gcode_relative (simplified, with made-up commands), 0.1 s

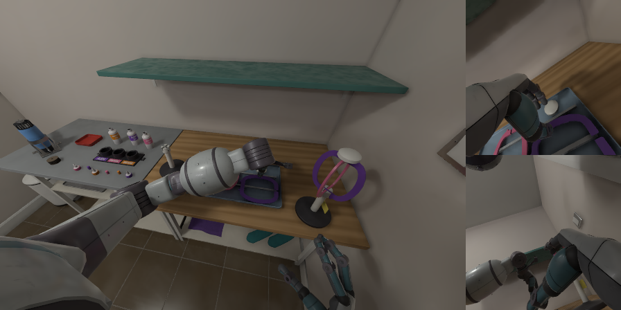R 404 -79 125, 61 79 8, 39 -39 83, 119, tips 21 -14 152, 30 130 154, 6 130 154. L 720 119 84, 14 3 -99, -97 -22 -14, 47, tips 21 -24 153, 34 -91 155, 9 -91 154. Base. Head 24 41. Camera 214 33 598, 69 31 -66, 41 -91 0

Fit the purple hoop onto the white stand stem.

T2 G91 G1 X-0.2 Y-0.2 Z-1.2 A0.0 B0.0 C0.0 S46.8
